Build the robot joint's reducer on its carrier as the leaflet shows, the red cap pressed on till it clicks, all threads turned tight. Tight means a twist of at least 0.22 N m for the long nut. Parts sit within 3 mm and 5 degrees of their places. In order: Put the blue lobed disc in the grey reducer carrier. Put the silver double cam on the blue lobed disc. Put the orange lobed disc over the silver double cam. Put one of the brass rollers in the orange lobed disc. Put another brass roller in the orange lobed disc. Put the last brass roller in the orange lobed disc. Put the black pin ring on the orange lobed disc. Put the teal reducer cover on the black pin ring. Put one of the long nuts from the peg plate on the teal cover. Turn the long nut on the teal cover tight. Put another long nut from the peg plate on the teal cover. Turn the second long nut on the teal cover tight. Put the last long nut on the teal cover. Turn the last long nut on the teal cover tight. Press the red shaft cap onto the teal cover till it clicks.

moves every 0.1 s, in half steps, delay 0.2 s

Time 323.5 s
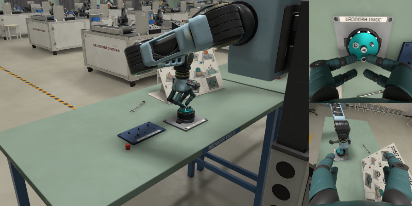C522 R563545577424558469449479583111t519434631i519566631m481566631r481434631e668548567 L527617530500600500428500431015t519517610i519487609m481486609r481514609e488549466

L468498473t500496498e478488469
L471498464t500497499
L488498470t500500501
L505500478t500501501
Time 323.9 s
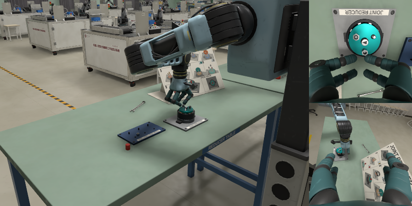C522 R564545578424557468449479584111t519434631i519566631m481566631r481434631e668548567 L524617532500600500428500431012t519514609i519486609m481486609r481514609e487548465

L518500481
L532500494i500503499
L538500511i500505499
L523500523i500505498
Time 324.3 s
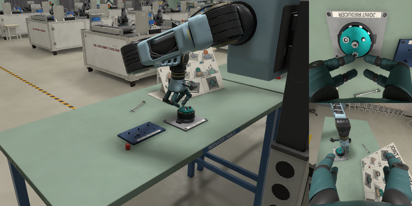C522 R563545578424557469449479584111t519434631i519566631m481566631r481434631e668548567 L522617529500600500428500431015t519514609i519482610m481486609r481514609e485547463

L501500528i500502499
L496500527
L495500522t500497498i500499500
L483500499t500496498
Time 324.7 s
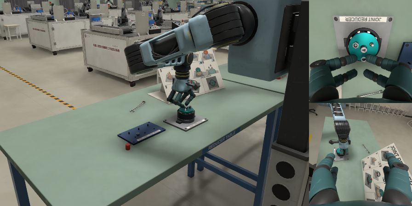C522 R563545577424558469449479583111t519434631i519566631m481566631r481434631e668548567 L527617530500600500428500431014t519517611i519487609m481486609r481514609e488548466

L468498473t500496498
L471498464t500497498
L488498470t500500499
L505500478t500501500
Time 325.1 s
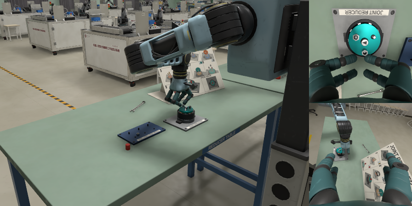C522 R564545578424557468449479584111t519434631i519566631m481566631r481434631e668548567 L524617532500600500428500431012t519514609i519486609m481486609r481514609e487548466

L518500481t500501501
L533500495t500501501i500503499
L538500511i500505499
L521500522
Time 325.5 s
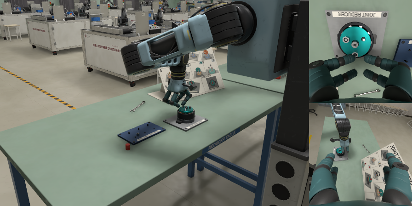C522 R563545578424557468449479584111t519434631i519566631m481566631r481434631e668548567 L523617529500600500428500431016t519514608i519482610m481486609r481514609e485548462

L503500527i500502499
L496500527i500499500
L496500524t500497499i500499500
L483500499t500496498
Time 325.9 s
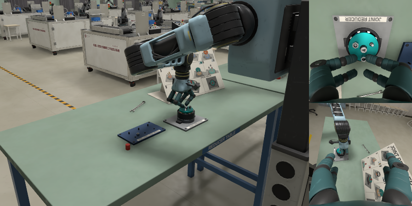C522 R563545577424558469449479583111t519434631i519566631m481566631r481434631e668548567 L527617530500600500428500431014t519517610i519487609m481486609r481514609e488549466

L468498473t500496498e476488468
L471498464
L488498470t500499500
L505500478t500501501
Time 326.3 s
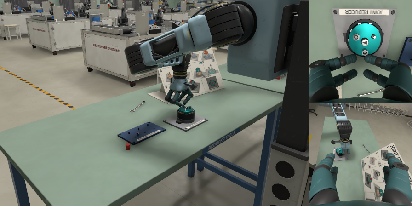C522 R563545578424557468449479584111t519434631i519566631m481566631r481434631e668548567 L525617533500600500428500431013t519515609i519486609m481486609r481514609e487548465

L518500481
L532500494i500503499
L538500511
L521500522i500505498
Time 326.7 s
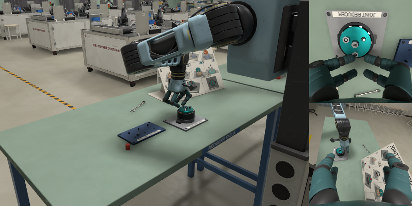C522 R563545578424557469449479584111t519434631i519566631m481566631r481434631e668548567 L522617529500600501428500431015t519514609i519483610m481486609r481514609e485548463

L501500528i500502499
L496500527
L496500524t500497498i500499500
L483500499t500496498
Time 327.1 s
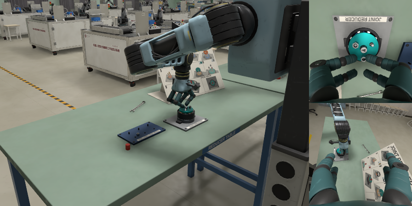C522 R563545577424558469449479583111t519434631i519566631m481566631r481434631e668548567 L527617530500600500428500431014t519517611i519486609m481486609r481514609e488549466

L468498473t500496497
L471498464t500497498
L488498470t500499500
L506500477t500501501
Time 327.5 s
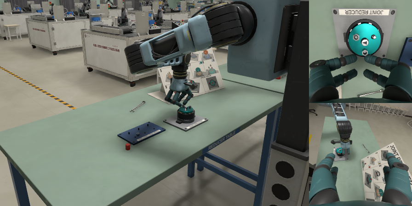C522 R564545578424557468449479584111t519434631i519566631m481566631r481434631e668548567 L524617532500600500428500431012t519514609i519486609m481486609r481514609e487548466

L515500478
L516500480i500503499
L510500482i500505498
hold
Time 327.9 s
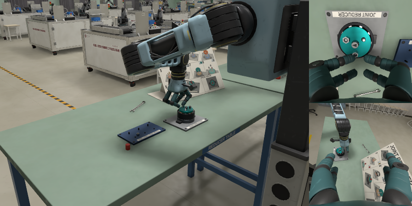C522 R563545577424557469449479584111t519434631i519566631m481566631r481434631e668548567 L522617529500600501428500431015t519513609i519483610m481486609r481514609e485548462

Li500507497
Li500508496
Li500509496
L505500504i500510495
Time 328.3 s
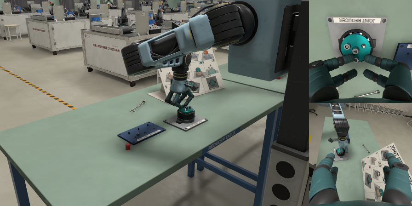C522 R564545577424557469449479583111t519434631i519566631m481566631r481434631e668548567 L525617527500600500428500431017t519514609i519481611m481486609r481514609e485548462

L519500518i500510495
L520500527i500510494
L508500531
L499500527i500499500
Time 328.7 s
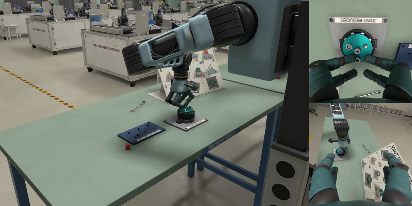C522 R564545577424557469449479583111t519434631i519566631m481566631r481434631e668547567 L526617528500600500428500431012t519514609i519486610m481486609r481514609e486549463

L500498526502500499500i500495503
L492498510t500497499
L474498481t500496498i500496502e483490478
L467500464
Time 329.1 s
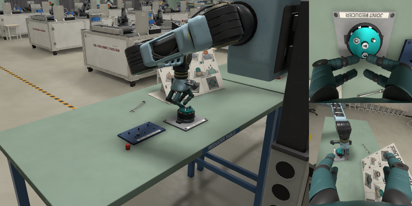C522 R563545577425558469449479583111t519434631i519566631m481566631r481434631e668548567 L526617532500600500428500431011t519517610i519489607m481486609r481514609e488549467

L478500467
L498500475t500501500
L513500480
L526500488t500501501
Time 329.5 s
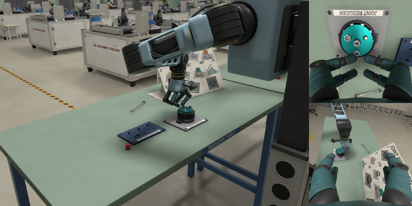C522 R564545577424557469449479583111t519434631i519566631m481566631r481434631e668548567 L522617529500600501428501431012t519513608i519485609m481486609r481514609e486548463

L537500502i500504499
L530500516
L512500526
L497500528i500501500
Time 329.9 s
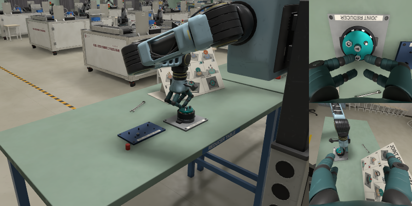C522 R563545578424557468449479584111t519434631i519566631m481566631r481434631e668548567 L524617528500600500428500431016t519514609i519483610m481486609r481514609e486548463

L497500528t500498499
L490500511t500496498i500499500
L475498483
L468498466t500496498
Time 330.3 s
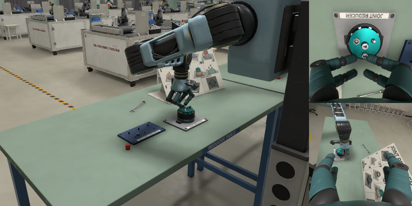C522 R563545577425558469449479583111t519434631i519566631m481566631r481434631e668548567 L526618532500600500428500431015t519517611i519486609m481486609r481514609e488549467

L478498467t500499499
L497500473t500501500
L510500479
L526500488i500503499
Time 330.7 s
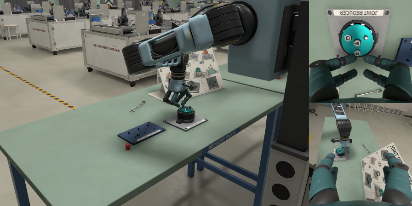C522 R564545577424557469449479583111t519434631i519566631m481566631r481434631e668548567 L522617529500600501428501431012t519513608i519485609m481486609r481514609e486548463

L537500502i500504498
L533500517i500505498
L512500526
L497500528i500501500
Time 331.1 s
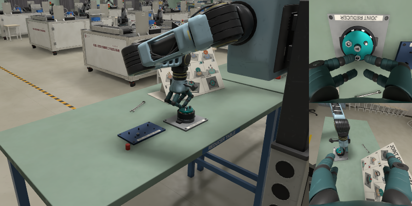C522 R563545578424557468449479584111t519434631i519566631m481566631r481434631e668548567 L525617528500600500428500431014t519514609i519484610m481486609r481514609e486549463

L495500529
L490500514t500496499i500499500e499492506
L473498484e481488479
L467498464t500496499
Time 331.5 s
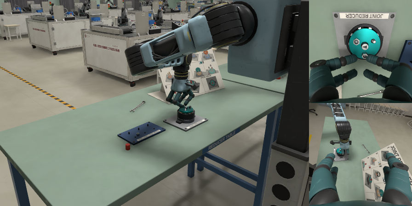C522 R563545577425558469449479583111t519434631i519566631m481566631r481434631e668548567 L526618532500600500428500431015t519517610i519486609m481486609r481514609e488549467

L480498465t500499499
L498498475
L512500478t500501500
L525500486i500502499
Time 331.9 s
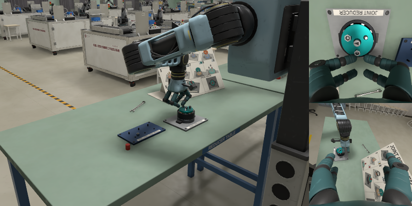C522 R564545577424557469449479584111t519434631i519566631m481566631r481434631e668548567 L522617529500600501428501431012t519513609i519485609m481486609r481514609e486548463

L535500503i500504499
L531500518i500505498
L512500526
L499500527i500501500
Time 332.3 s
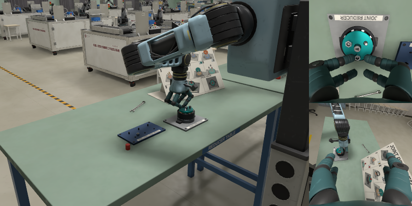C522 R563545578424557468449479584111t519434631i519566631m481566631r481434631e668548567 L525617528500600500428500431014t519514609i519483610m481486609r481514609e486548463

L497500528
L492500513i500499500
L473498484t500496498
L468498466
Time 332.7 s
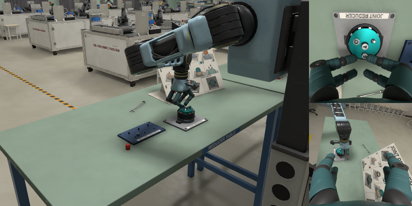C522 R563545577425558469449479583111t519434631i519566631m481566631r481434631e668548567 L526618532500600500428500431015t519517610i519486609m481486609r481514609e488549467

L478498467
L497500473t500500501
L510500479t500501501
L525500486
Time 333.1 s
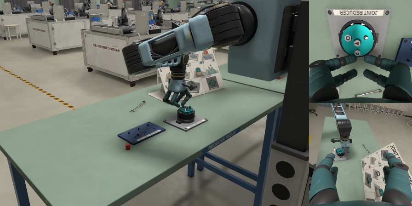C522 R564545577424557469449479583111t519434631i519566631m481566631r481434631e668548567 L522617529500600501428501431012t519513608i519485609m481486609r481514609e486548463

L537500502i500504499
L533500517i500505499
L512498526i500504499
L497500528i500501500
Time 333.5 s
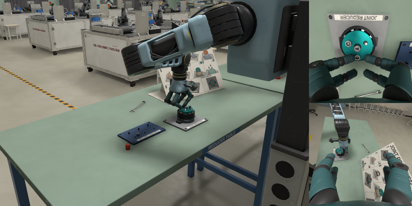C522 R563545578424557468449479584111t519434631i519566631m481566631r481434631e668548567 L525618528500600500428500431015t519514609i519483610m481486609r481514609e486549463

L497500528t500498499
L492500513t500496498i500499500
L475498483e483488478
L467498464t500496498
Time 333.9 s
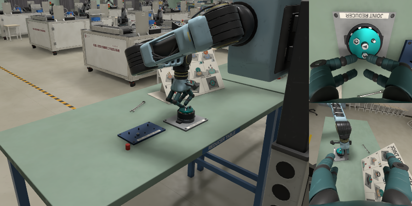C522 R563545577425558469449479583111t519434631i519566631m481566631r481434631e668548567 L526618532500600500428500431015t519517611i519487609m481486609r481514609e488549467

L477498465t500499499
L498500475t500501500
L510500479
L517500479
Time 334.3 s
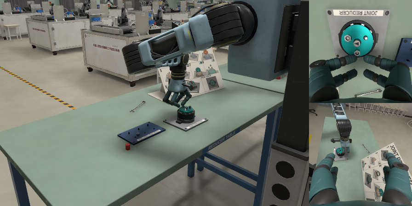C522 R564545577424557469449479583111t519434631i519566631m481566631r481434631e668548567 L522617529500600501428501431012t519513608i519485609m481486609r481514609e486548463

Li500504498
hold
Li500507497
Li500508496
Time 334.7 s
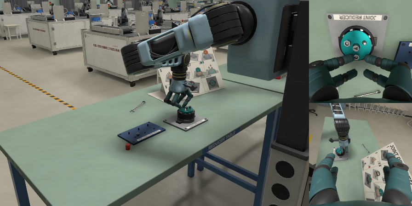C522 R564545578424557468449479584111t519434631i519566631m481566631r481434631e668548567 L524617528500600500428500431017t519514609i519481611m481486609r481514609e485548462

hold
L499502498i500509495
L511500510i500510495
L523500523i500510495
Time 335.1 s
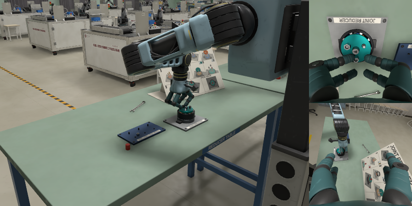C522 R564545577424557468449479583111t519434631i519566631m481566631r481434631e668547567 L525617527500600500428500431017t519514609i519482611m481486609r481514609e485548462

L515500531
L503500529i500505497
L498498525i500497501
L499498520t500497499i500495503
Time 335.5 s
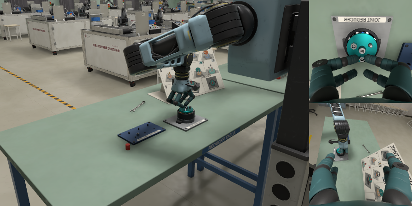C522 R563545577424558469449479583111t519434631i519566631m481566631r481434631e668547567 L526618529500600500428500431009t519514609i519489607m481486609r481514609e487549465

L483498497t500496499i500495503
L467498471
L470498465t500497499i500498501
L489500472t500500499
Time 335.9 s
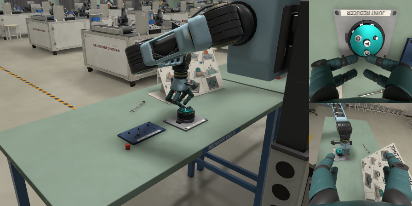C522 R563545577424558469449479583111t519434631i519566631m481566631r481434631e668548567 L525618533500600500427500431012t519516610i519488608m481486609r481514609e488549467

L507500478t500501500
L518500481
L532502494i500502499
L537502509
